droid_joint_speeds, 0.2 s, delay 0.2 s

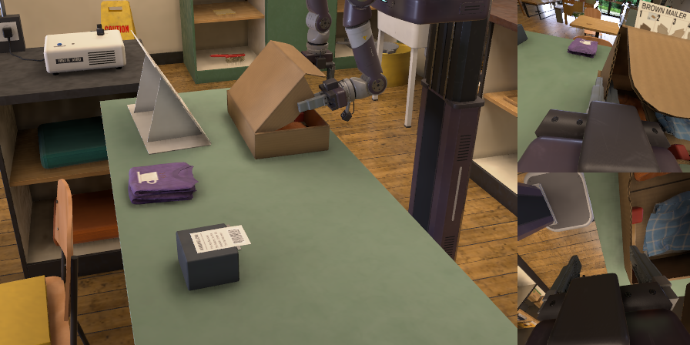R joints -20 44 63 84 3 -12 -75, 291 -108 95, 2 0 -100, 100 3 2, 91. L joints -13 66 83 49 15 -96 4, 418 161 149, 98 2 -22, 2 -100 0, 6. Torso joints 953. Base. Camera 910 1769 815, -20 -86 -47, -97 23 -1

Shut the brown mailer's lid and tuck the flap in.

[0.00, 0.00, 0.00, 0.00, 0.00, 0.00, 0.00, 0.03, 0.01, -0.02, 0.01, 0.01, -0.01, 0.00, 0.00, 0.96, 0.000, 0.000, 0.000, 0.00]
